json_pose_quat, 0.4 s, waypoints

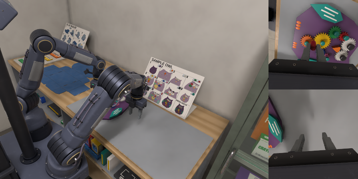R 481 -200 111, -1 -1 -100, 9 -100 1, 51. L 452 81 118, 0 0 -100, 97 24 0, 16. Base. Camera -141 -694 799, 65 53 -55, 67 -74 7
{"right": {"position": [0.481, -0.200, 0.111], "rotation": [0.003, 0.999, 0.045, -0.003], "gripper": 0.051}, "left": {"position": [0.452, 0.081, 0.118], "rotation": [0.001, -0.615, -0.788, 0.002], "gripper": 0.016}, "base": [0.000, 0.000, 0.000]}

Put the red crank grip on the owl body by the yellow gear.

{"right": {"position": [0.482, -0.201, 0.112], "rotation": [0.005, 0.999, 0.044, -0.004]}, "left": {"position": [0.496, 0.056, 0.097], "rotation": [0.000, -0.416, -0.909, 0.000], "gripper": 0.000}}
